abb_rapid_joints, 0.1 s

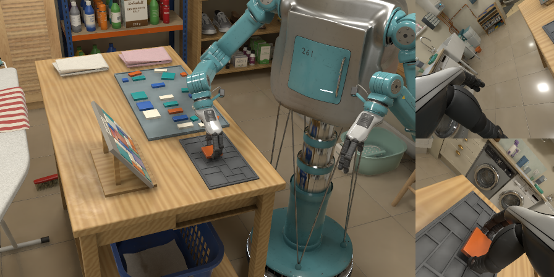R joints 23 35 -28 101 59 -68 -32, 441 -182 886, 0 0 -100, 50 86 0, 52, tips 16 13 124, 21 80 126, 4 80 125. L joints 5 28 -5 144 20 -104 26, 361 252 1006, -3 0 -100, -100 0 3, 96, tips 15 12 123, 21 -106 124, 4 -106 125. Torso joints 390. Base. Camera 1524 619 1782, -67 -51 -54, -62 78 3
T_ROB_R: MoveAbsJ [22.7,34.7,-28.4,100.5,58.5,-67.8,-32.1], vmax, fine, tool0;
T_ROB_R: g_MoveTo 51.6;
T_ROB_R: Set_thumb [16.3,13.4,124.4];
T_ROB_R: Set_index [21.3,79.9,125.7];
T_ROB_R: Set_middle [4.1,80.1,125.4];
T_ROB_L: MoveAbsJ [5.2,27.9,-5.0,144.0,20.4,-104.0,26.1], vmax, fine, tool0;
T_ROB_L: g_MoveTo 96.0;
T_ROB_L: Set_thumb [15.1,12.0,123.1];
T_ROB_L: Set_index [21.2,-105.7,124.2];
T_ROB_L: Set_middle [4.1,-106.2,125.3];
Set_torso [390.3];
Set_base [0.0,0.0,0.0];

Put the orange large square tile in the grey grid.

T_ROB_R: MoveAbsJ [22.1,35.0,-28.2,101.0,58.3,-67.0,-32.8], vmax, fine, tool0;
T_ROB_R: g_MoveTo 36.8;
T_ROB_R: Set_thumb [17.0,24.6,123.4];
T_ROB_R: Set_index [21.1,72.6,125.1];
T_ROB_R: Set_middle [4.1,76.4,124.1];
Set_base [-0.1,-0.2,0.0];
